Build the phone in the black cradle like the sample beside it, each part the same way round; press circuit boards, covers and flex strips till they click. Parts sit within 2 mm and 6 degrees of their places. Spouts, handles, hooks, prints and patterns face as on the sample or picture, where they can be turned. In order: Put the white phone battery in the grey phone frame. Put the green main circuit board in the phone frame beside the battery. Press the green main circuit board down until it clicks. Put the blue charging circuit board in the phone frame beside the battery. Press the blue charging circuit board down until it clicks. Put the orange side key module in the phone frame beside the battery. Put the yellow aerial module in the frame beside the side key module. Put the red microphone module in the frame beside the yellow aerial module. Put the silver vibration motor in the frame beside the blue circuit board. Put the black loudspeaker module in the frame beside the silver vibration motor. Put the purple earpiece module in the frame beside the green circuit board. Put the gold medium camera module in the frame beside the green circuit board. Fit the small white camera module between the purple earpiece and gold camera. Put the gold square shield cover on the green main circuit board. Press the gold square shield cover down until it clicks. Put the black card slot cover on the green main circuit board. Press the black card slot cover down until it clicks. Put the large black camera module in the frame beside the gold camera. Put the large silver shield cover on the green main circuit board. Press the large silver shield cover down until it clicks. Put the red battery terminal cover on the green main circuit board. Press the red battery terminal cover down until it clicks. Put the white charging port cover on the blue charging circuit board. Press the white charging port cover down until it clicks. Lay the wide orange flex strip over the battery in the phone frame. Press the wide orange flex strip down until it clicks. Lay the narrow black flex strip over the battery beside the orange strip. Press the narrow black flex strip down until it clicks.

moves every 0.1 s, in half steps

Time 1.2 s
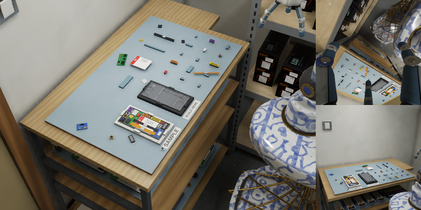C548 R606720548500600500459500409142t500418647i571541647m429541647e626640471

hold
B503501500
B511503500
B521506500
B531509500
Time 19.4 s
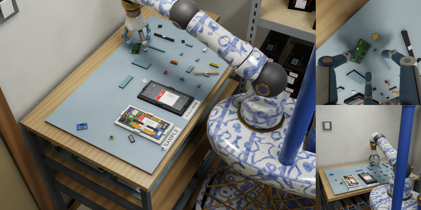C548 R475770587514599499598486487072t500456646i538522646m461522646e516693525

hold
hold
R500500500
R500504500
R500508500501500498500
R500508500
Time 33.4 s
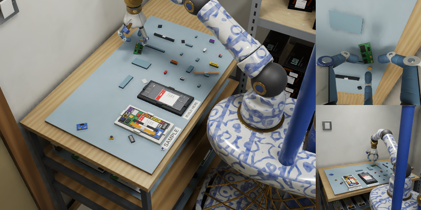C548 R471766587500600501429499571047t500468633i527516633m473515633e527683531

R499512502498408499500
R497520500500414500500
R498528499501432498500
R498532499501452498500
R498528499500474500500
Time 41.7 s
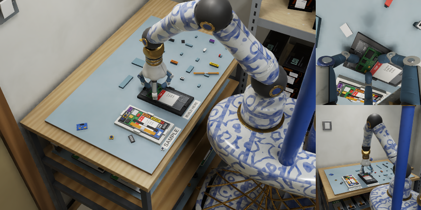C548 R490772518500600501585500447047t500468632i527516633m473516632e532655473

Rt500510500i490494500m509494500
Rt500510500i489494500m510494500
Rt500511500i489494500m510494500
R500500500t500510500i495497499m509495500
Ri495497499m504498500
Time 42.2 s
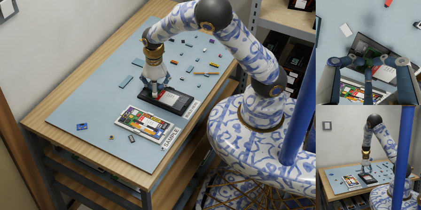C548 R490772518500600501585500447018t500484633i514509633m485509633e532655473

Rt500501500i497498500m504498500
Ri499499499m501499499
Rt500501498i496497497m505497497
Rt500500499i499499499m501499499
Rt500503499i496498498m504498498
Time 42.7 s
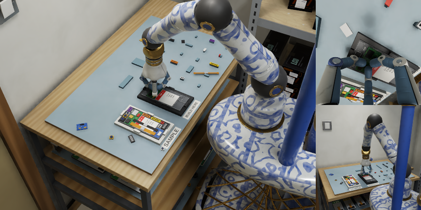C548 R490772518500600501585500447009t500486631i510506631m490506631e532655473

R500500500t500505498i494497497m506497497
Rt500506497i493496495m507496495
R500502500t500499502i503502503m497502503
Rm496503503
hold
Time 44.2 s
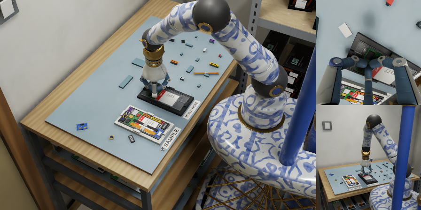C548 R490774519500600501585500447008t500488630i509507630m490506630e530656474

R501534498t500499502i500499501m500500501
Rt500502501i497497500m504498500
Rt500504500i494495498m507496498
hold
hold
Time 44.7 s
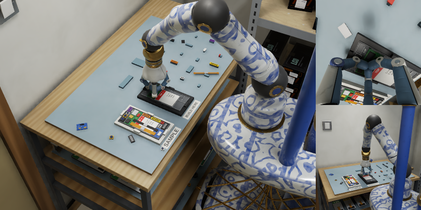C548 R490775519500600501585500447000t500491626i506504627m493504627e530657474

R503528497
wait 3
R503520497t500498503i499500501m501500501
R503512497t500490506i508505504m493505504
R501502498t500481507i517510506m483510506
R501492498t500478508i520513506m480512506
R501488498t500479507i520512505m480512505
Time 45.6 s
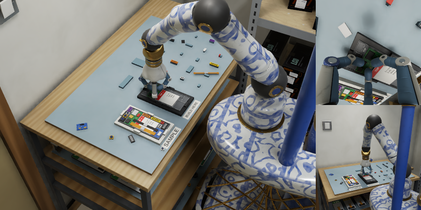C548 R490774518501600501585500447027t500477631i517510630m482510630e531656473

R500486500t500489503i516510503m486508503
R498482499500496500500t500498500i508505501m496503501
R494480498500488500500t500502498i501500500m501499500
R486486492500468500500i497498499
R477496487500448500500i496498500
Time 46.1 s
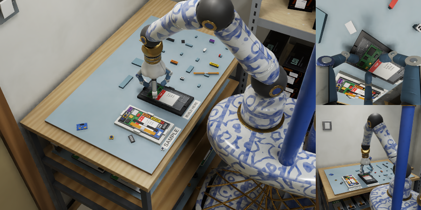C548 R488769518501600500590500456050t500468633i530517633m472516633e533655473

R471500482500428500500
R465500480499416502500
R462500477499408502500i499499500
R461500479500406503500
R459500477502406501500
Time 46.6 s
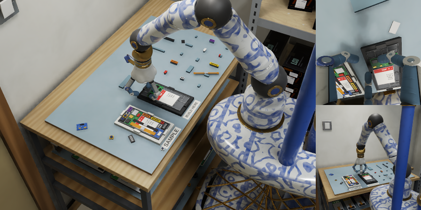C548 R479770512500600501596500529047t500468632i527516633m472516633e532655476

R462500477500408500500
R462500477499408502500
R461500479499408502500
R461500479499406502500
R462500477500408500500
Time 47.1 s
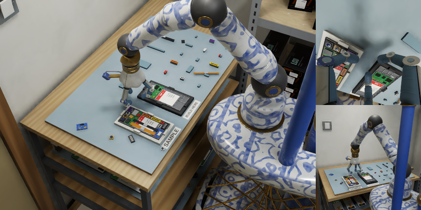C548 R469770506500600501542500591047t500469632i527515633m472516633e529657480

R462500477499408502500
R460498476499408502500
R461500479500406503500
R462500477502406501500
R462500477500408500500
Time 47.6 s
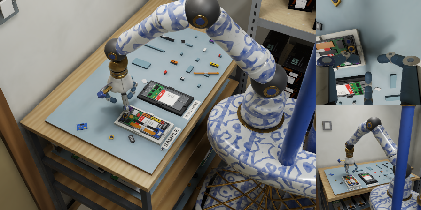C548 R459769500499600501460499592047t500469632i527515633m472516633e525661483

R459500477500408500500
R461500479499406502500
R462500477499408502500
R462498477500408500500
R461500479500408500500
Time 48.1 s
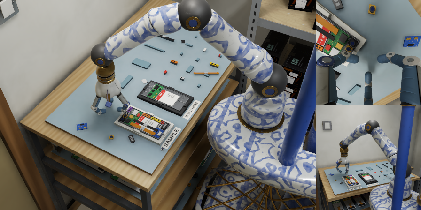C548 R449769494500600500405500532047t500469632i527515633m472516633e520666487

R462500477500408500500
R462500477500408500500
R462500477500406500500
R461500479499408502500
R461500479499408502500
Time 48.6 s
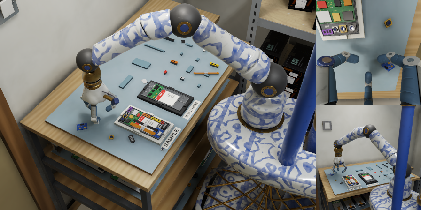C548 R439769488500600500413500451047t500469632i527515633m472516633e513674491

R462500477500406500500
R460500476502408501500
R460500476502408501500
R462502477500410500500
R465506480500416500500
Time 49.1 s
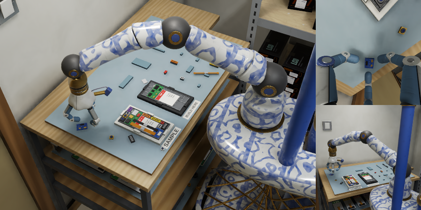C548 R428770482501600501478501402047t500469632i527515633m472516633e506686491

R471514485499434502500
R480522489499452502500
R489522494500474500500
R497516497
R500508500
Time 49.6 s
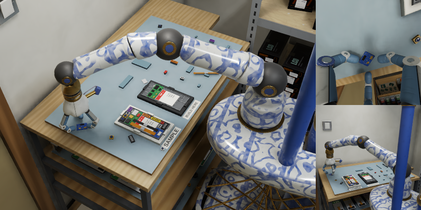C548 R424774479501600501516501401047t500469632i527515633m472516633e502694489

hold
hold
hold
R498502499
R498506499
R500512497
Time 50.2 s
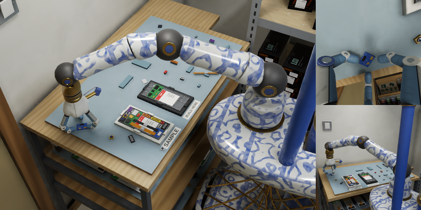C548 R424775479501600501515501401047t500469632i527515633m472516633e502694489

R500514497499498502500
R500512497
R500508497
hold
hold
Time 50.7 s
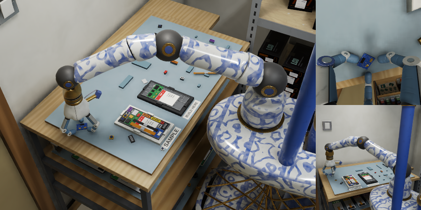C548 R424778479500600500516500401047t500469632i527515633m472516633e502695489

hold
Rt500504500i495497500m505498500
hold
Ri495497500m505497500
Rt500504501m503498500
Rt500502500i498499499m501499499
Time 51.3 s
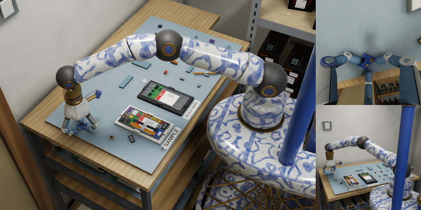C548 R424778479500600500516500401036t500473633i521512633m478513633e502695489

Ri499500500m501499500
Ri498499499m502499499
hold
hold
R502492501
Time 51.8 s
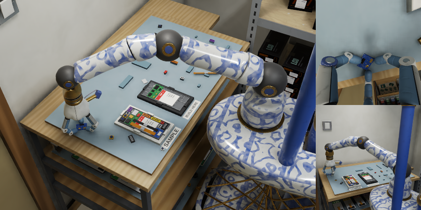C548 R424778479500600500516500401034t500474633i521512633m478512633e502695489

R502482501500502500500
R506472502500504500500
R513466503500510500500
R538470510500530500500
R566478517500550500500
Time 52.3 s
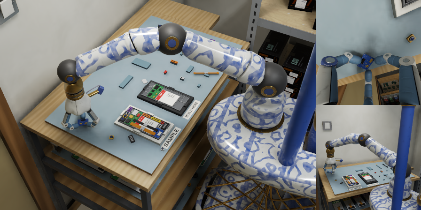C548 R427771480500600500506500400034t500474633i521512633m478512633e505687491

R592486523500568500500
R607494527501580498500
R614498528500586497500
R618500529498588499500
R618500529500588500500
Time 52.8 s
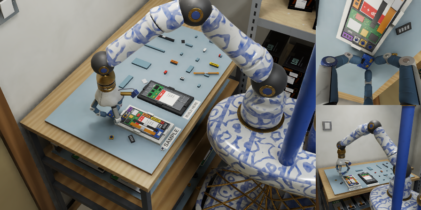C548 R454770486499600500440500420034t500474633i521512633m478512633e523664493

R620500530501590498500
R617498530500590497500
R615498529498588499500
R615500529498588499500
R615500529498588499500
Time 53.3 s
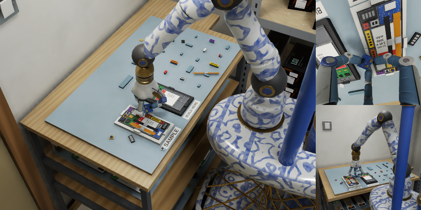C548 R485770494498600501401498487034t500474633i521512633m478512633e543649489

R611500528498584499500
R605500526498580499500
R586502521500564497500
R558506514501544498500
R529508508501524498500
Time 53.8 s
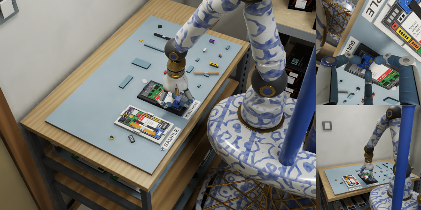C548 R508770500498600501412498548034t500474633i521512633m478512633e557643486

R510506503
R502504501500502497500
hold
hold
R500502500t500501499
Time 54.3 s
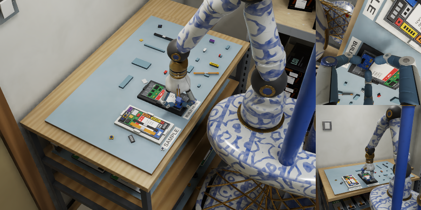C548 R510771500499600501415499552034t500474633i521512633m478512633e557643486

R499504502
R499506502
R499506502497500500500t500501500
R499506502m502499499
R499506502
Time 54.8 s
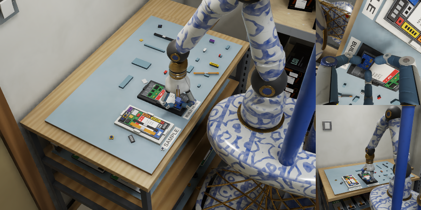C548 R509773501499600500414500552034t500474632i521512633m478512633e555644487

hold
hold
R500500500500502500500
hold
R500500500500500500500
hold
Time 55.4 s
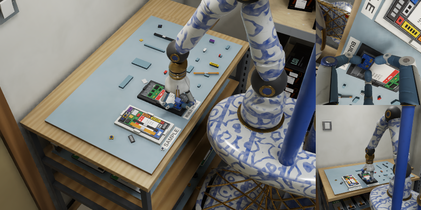C548 R509773501499600500415500552034t500474633i521512633m478512632e555644487

Rt500501500i499500500m501500500
Rt500499500i501500500m499500500
Rt500498500i501501500m499501500
Rt500497500i502501500m498501500
Rt500497500i503502500m497502500
hold
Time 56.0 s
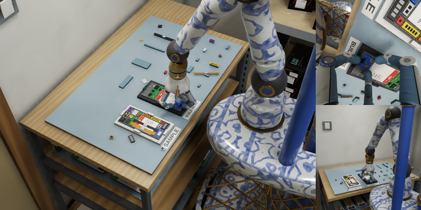C548 R509773501499600500415500552040t500471633i523513633m476514632e555644487

Rm497501500
R500498500m498501500
R500496500
R501494498i501501500
R504496498t500501500m501500500
R508498496
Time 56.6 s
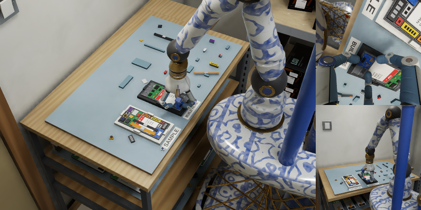C548 R510772501499600500415500552043t500470633i525515633m474515632e556644487

R507498498
hold
hold
hold
Rt500506500i495497500m504497500
Rt500512500i490494500m509495500
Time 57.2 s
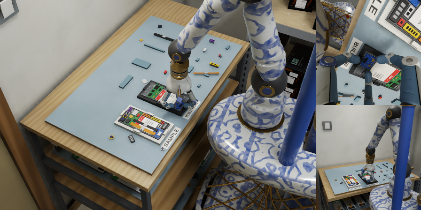C548 R511772500499600500415500552040t500472633i524514633m476514632e557643487

Rt500512500i490494500m510494500
R500500500t500509500i490494500m510494500
Rt500503500i495497500m504498500
Ri496498500m504498500
R500500500i499499500m501500500
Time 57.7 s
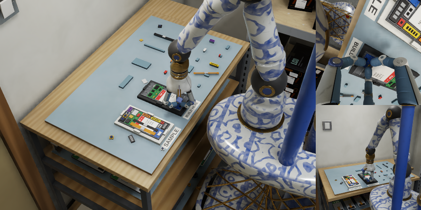C548 R511772500499600500415500552013t500485633i512507633m487507633e557643487

Rt500501498i496498497m503498498
Rt500502500i499500500m501499500
Rt500502499i498498498m502499498
Rt500503498i495497497m505497497
R500500500t500501501i501500501m500500501
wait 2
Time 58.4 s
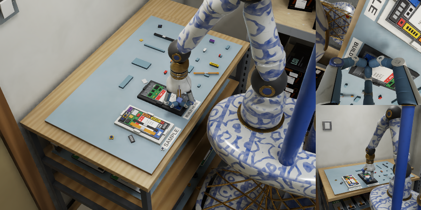C548 R511772500499600500415500552008t500487632i510505632m490506632e557643487

R500502500
hold
hold
hold
R500502500503500500500
R500508500
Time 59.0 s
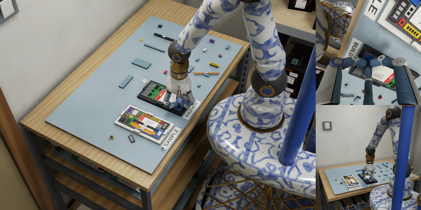C548 R510773500499600500415499552009t500487633i511506633m489506633e556644486

R500514500500500500500
R500522500
R500528500t500499501
R500534500
R500534500t500500501i499499500m501499500
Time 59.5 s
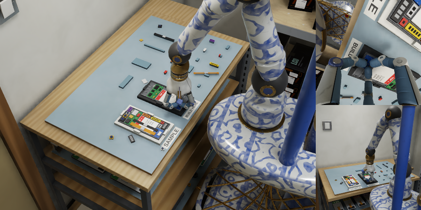C548 R510774500499600501415499552010t500487630i511506630m489506630e555644487

Rt500503500i495497499m505497499
Rt500505499i493496497m508495497
Rt500505501i494497499
Rm504497500
R496522502t500502502i498499501m503498501
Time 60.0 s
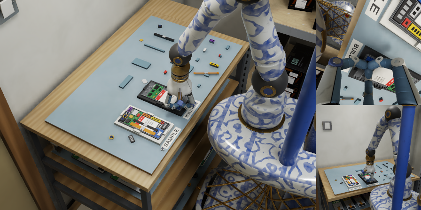C548 R511775500499600501415499552001t500489626i506503627m493504626e554644487

R495514503t500495505i505504504m495502505
R496504502t500489506i512508505m488506506
R496494502t500487506i515509505m486508506
R499488502t500487506i516511506m485509506
R500486500t500491504i513508505m489507505
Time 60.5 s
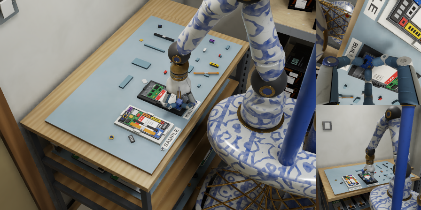C548 R510773500499600500415499552028t500477632i519510631m481511631e556644487

R500482503t500498501i505503502m496503502
R499482507i500499500m501500500
R500486526t500502499i497498499
R500492551
R500498577
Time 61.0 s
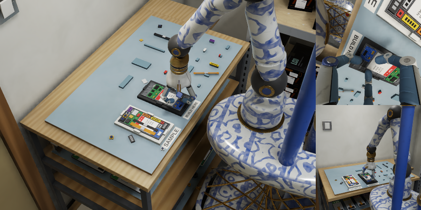C548 R510770506499600500415499552034t500475633i522512633m478513633e558643487

R499500597
R500500611
R499500615
R501500614
R499500612
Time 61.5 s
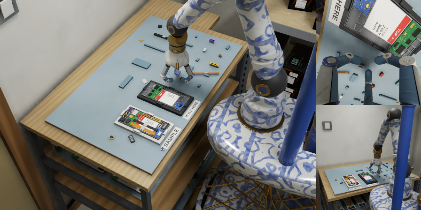C548 R510769533500600500415500552033t500476633i521512633m479513633e553647498

R500500611
R500502608
R499504594
R500510570
R500512541
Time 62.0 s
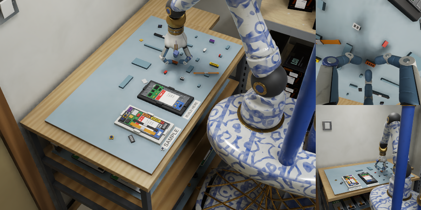C548 R510770559500600500415500552033t500476633i521512633m479513633e548653511

R499512520
R499508507
R500504500
hold
hold
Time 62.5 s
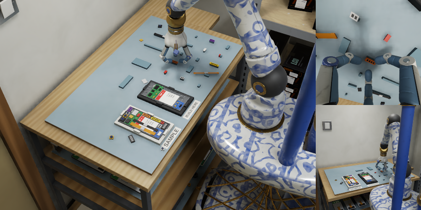C548 R510772561500600500415500552033t500476633i521512633m479513633e547654513

hold
R500504500t500504500i495497500m505497500
R500506500t500510500i490495500m510494500
R500510500t500510500i490495500m510494500
R500512500t500508500i495497500m505497499
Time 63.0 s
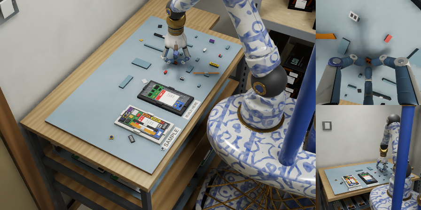C548 R510774561500600500415500552013t500485633i512508633m487507633e546655514

R500512500t500502500i497498500m503498499
R500508500t500498499i498499499m502499499
R500506500t500499499i498499499m503498499
hold
hold
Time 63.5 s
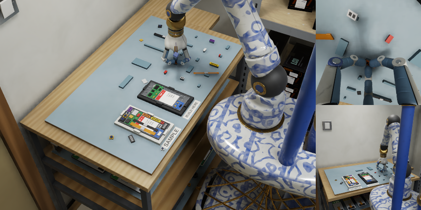C548 R510775561500600501415499552008t500486632i509506631m491505631e546655514

hold
R500500500
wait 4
R500492500t500501500i499499500
R500484497
R499476494m501500500
R497474487t500501500
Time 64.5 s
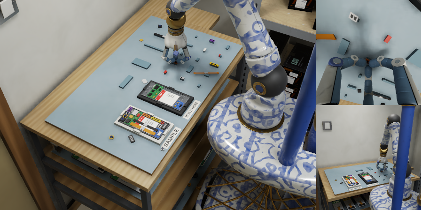C548 R510773561500600500415499552006t500486632i509505631m491505632e547654513

R494480469t500501501i502501501m498501501
R490488446
R486494425
R482498411
R480500407
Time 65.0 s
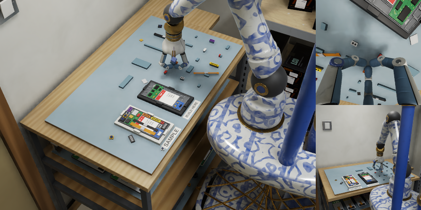C548 R507770545499600501415499552008t500487633i510506632m490506632e549650504

R481500405
R483498409
R485500413
R487504430
R489504450
